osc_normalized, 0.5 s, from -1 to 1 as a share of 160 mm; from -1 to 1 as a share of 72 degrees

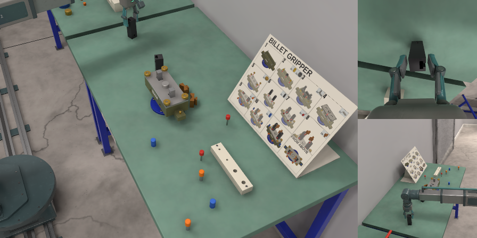R 772 121 85, 0 0 -100, -96 -29 0, 45. Base. Camera 273 -1321 1027, 32 61 -73, 89 -46 0

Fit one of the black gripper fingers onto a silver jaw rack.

[-0.001, 0.000, -0.009, 0.000, 0.000, 0.000, 0.54, 0.000, 0.000, 0.000]
